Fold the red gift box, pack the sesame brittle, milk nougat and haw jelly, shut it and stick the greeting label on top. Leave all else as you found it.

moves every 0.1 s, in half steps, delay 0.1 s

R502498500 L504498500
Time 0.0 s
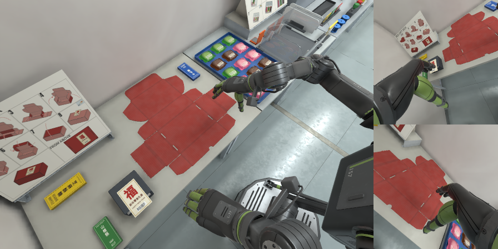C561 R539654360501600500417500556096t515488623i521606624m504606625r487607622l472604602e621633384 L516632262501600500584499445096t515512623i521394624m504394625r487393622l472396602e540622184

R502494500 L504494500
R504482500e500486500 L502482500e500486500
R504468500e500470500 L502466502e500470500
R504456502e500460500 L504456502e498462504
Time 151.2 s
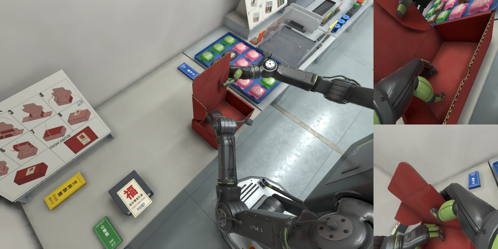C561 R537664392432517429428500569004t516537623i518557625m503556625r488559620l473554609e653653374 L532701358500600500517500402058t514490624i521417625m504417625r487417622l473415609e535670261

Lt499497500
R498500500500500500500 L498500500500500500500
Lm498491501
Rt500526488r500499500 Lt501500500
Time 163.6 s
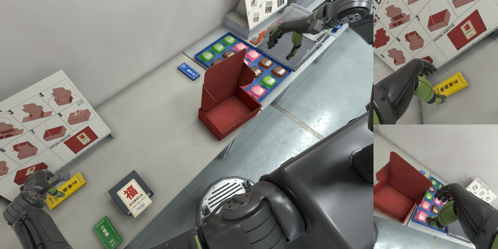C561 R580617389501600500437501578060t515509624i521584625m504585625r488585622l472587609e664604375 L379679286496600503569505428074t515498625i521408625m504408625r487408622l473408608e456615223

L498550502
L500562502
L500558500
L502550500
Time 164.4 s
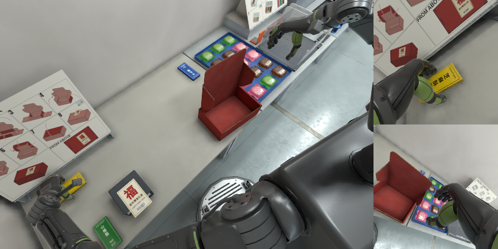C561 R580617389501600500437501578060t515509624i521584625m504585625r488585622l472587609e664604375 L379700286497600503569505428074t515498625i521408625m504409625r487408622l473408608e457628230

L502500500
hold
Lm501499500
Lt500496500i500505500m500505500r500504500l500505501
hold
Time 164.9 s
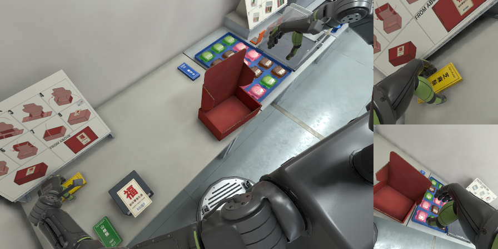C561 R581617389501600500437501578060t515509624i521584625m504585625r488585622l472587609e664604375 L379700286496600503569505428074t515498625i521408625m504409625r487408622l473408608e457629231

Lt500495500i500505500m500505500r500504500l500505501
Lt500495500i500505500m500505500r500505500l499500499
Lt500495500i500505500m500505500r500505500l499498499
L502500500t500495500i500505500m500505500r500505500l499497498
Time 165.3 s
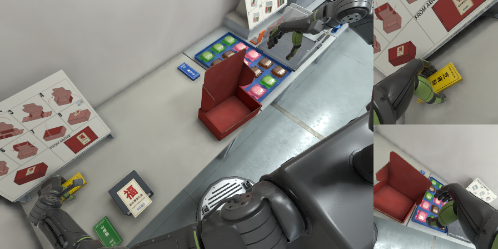C561 R581617389501600500437501578060t515509624i521584625m504585625r488585622l472587609e664604375 L379700286497600503569504428065t515496624i521415625m504416625r487414622l474417611e457629231

Lt499500500i500505500m500505500r500505500l499497498
Lt500501500i500505500m500505500r500505500l499497498
Lt500501500i500505500m500505500r500505500l499492498
Li500505500m500505500r500505500
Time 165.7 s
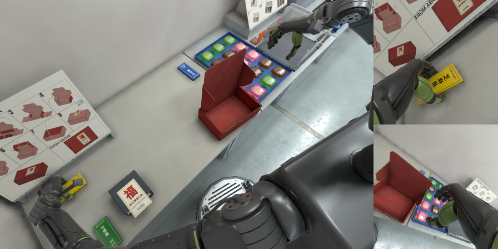C561 R580617389501600500437501578060t515509624i521584625m504585625r488585622l472587609e664604375 L379700286497600503569505428059t515495624i521421625m504422625r487420622l474418611e457629231

Li500505500m500505500r500505500
Li500505500m500501500r500505500
Lt500494501i500501500r500506500
Lt500486500i500503499m500502499r500502500
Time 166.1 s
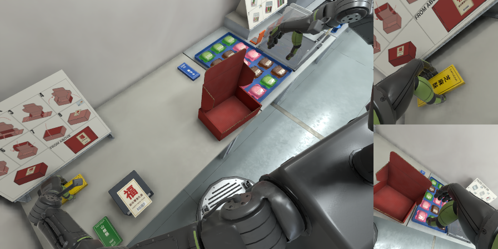C561 R580617389501600500437501578060t515509624i521584625m504585625r488585622l472587609e664604375 L378700286497600503569505428056t515496624i521426626m504425626r487426622l473410609e457629231

Lt501479499i500506499m500504499r500503499
Lt501479499i500508499
Li500509499m500505499
Lt500480499
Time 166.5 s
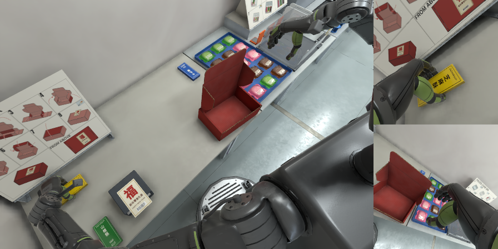C561 R581617389501600500437501578060t515509624i521584625m504585625r488585622l472587609e664604375 L379700286497600503569504428053t516494625i521426626m504425625r487426622l473410609e457629231

Li500509498
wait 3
L502468500
L502436500
L506418502
L520420509498502498500
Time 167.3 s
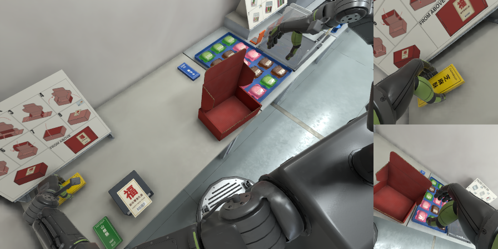C561 R580617389501600500437501578060t515509624i521584625m504585625r488585622l472587609e664604375 L378694286497600503569505428053t516494625i521426625m504426625r487426622l473410609e457625228

L543432526494502494500
L566450543492502492500
L582462552488502489500t499480498
L586466554487504487500
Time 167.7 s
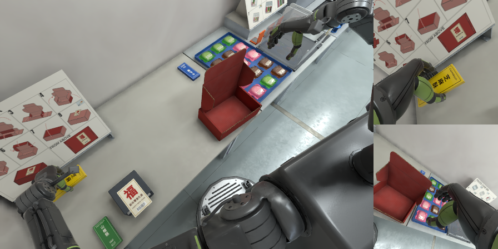C561 R581617389501600500437501578060t515509624i521584625m504585625r488585622l472587609e664604375 L387681292500600499568500427053t516494625i521426625m504426625r487426622l473410609e456615223

L585466556489504487500
L585468556489502487500
L587468556489502487500
L586468554488504489500
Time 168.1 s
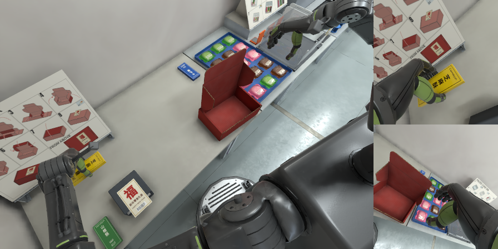C561 R580617389501600500437501578060t515509624i521584625m504585625r488585622l472587609e664604375 L406674303509599490566486426053t516493624i521426625m504425625r487426622l473410609e455614225

L588470552488504489500
L590474550488504489500
L594480544490502492500
L598486537492502494500e496518532
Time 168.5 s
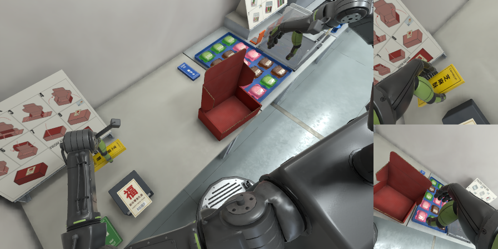C561 R580617389501600500437501578060t515509624i521584625m504585625r488585622l472587609e664604375 L425669314516597481563475427053t516493624i521425625m504425625r487426622l473410609e454620233

L603492529t498481499e497510526
L603498525498500496500
L603502521
L603502521
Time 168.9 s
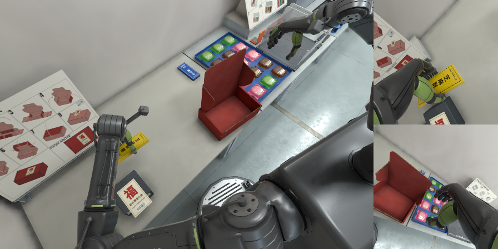C561 R581617389501600500437501578060t515509624i521584625m504585625r488585622l472587609e664604375 L447667321519596477562470427053t515494624i521426625m504425625r487426622l473410609e453623238

L601502519
L603502519
L605502519
L603502521
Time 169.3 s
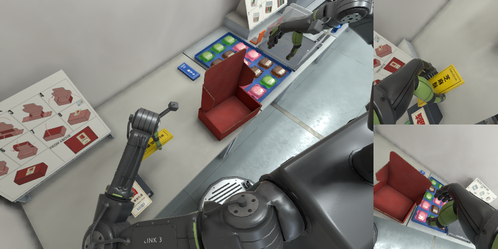C561 R581617389501600500437501578060t515509624i521584625m504585625r488585622l472587609e664604375 L470668326519595477562470427053t515494625i521426625m504425625r487425622l473410609e455630246

L601502521
L603502519498500498500e518526577
L603502519e514504583
L603502519e512488587
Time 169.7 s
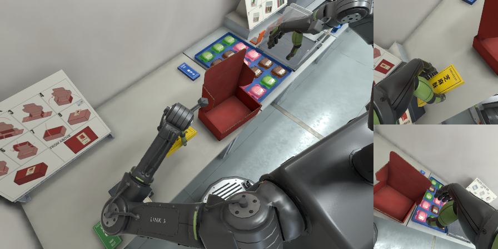C561 R581617389501600500437501578060t515509624i521584625m504585625r488585622l472587609e664604375 L492669330520595477562470428053t515494625i521426625m504425625r487425622l473410609e459638262

L603502519e516480593
L601502519e521474597
L601502519498500498500e529470599
L601500519e539464602
